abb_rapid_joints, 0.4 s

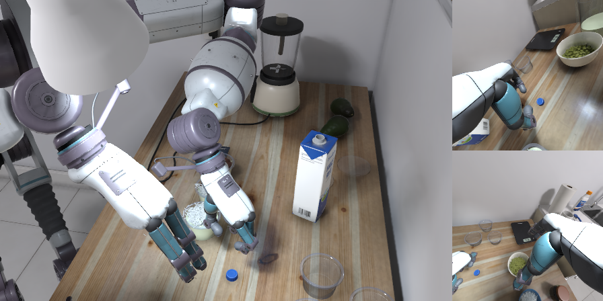R joints 129 21 -82 109 67 -79 88, 682 180 319, -7 27 -96, 99 13 -4, 119, tips 21 -14 152, 30 130 154, 6 130 155. L joints -30 99 45 135 44 -65 80, 579 369 90, -1 1 -100, -97 -24 1, 23, tips 24 -28 133, 25 -87 135, 8 -54 93. Torso joints 366. Camera 1114 1 815, -67 45 -60, 56 83 0
T_ROB_R: MoveAbsJ [128.6,21.0,-82.0,108.7,66.5,-79.0,88.1], vmax, fine, tool0;
T_ROB_R: g_MoveTo 119.0;
T_ROB_R: Set_thumb [21.3,-13.6,151.9];
T_ROB_R: Set_index [30.0,129.6,153.6];
T_ROB_R: Set_middle [5.7,130.3,154.5];
T_ROB_L: MoveAbsJ [-29.7,98.6,45.2,135.2,43.6,-65.4,80.1], vmax, fine, tool0;
T_ROB_L: g_MoveTo 22.7;
T_ROB_L: Set_thumb [24.0,-27.8,133.1];
T_ROB_L: Set_index [25.0,-87.3,135.1];
T_ROB_L: Set_middle [8.5,-54.5,93.2];
Set_torso [365.6];

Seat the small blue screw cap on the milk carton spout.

T_ROB_R: MoveAbsJ [126.2,18.0,-81.2,107.9,64.5,-75.2,91.0], vmax, fine, tool0;
T_ROB_L: MoveAbsJ [-37.2,101.8,44.7,133.2,35.7,-62.6,87.9], vmax, fine, tool0;
T_ROB_L: g_MoveTo 22.1;
T_ROB_L: Set_thumb [24.0,-28.1,133.2];
T_ROB_L: Set_index [25.0,-88.2,135.1];
T_ROB_L: Set_middle [8.4,-54.5,92.7];
Set_torso [366.6];
